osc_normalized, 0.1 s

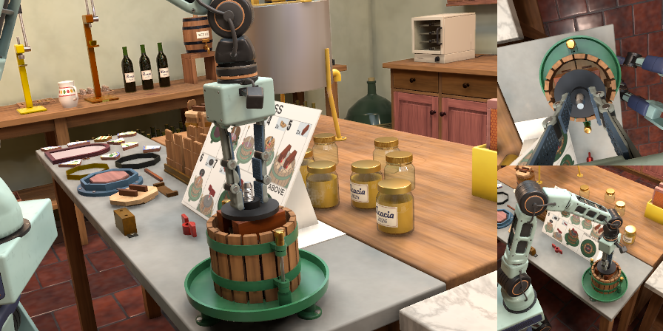R 467 -15 199, 0 0 -100, -88 -47 0, 33. Base. Camera 426 -911 493, 5 96 -27, 99 -8 -9

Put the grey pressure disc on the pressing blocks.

[0.001, -0.001, -0.013, 0.000, 0.000, 0.000, 0.27, 0.000, 0.000, 0.000]
